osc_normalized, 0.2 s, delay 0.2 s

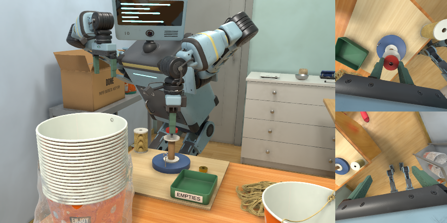R 431 29 294, 0 0 -100, 0 -100 0, 110. L 439 429 150, 1 0 -100, -70 -72 -1, 38. Base. Camera 1157 1096 485, -69 -67 -27, -70 72 2

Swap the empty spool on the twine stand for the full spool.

[0.000, 0.000, 0.000, 0.000, 0.000, 0.000, -1.00, 0.190, 0.070, -0.048, 0.000, 0.000, 0.000, 0.99, 0.000, 0.000, 0.000]
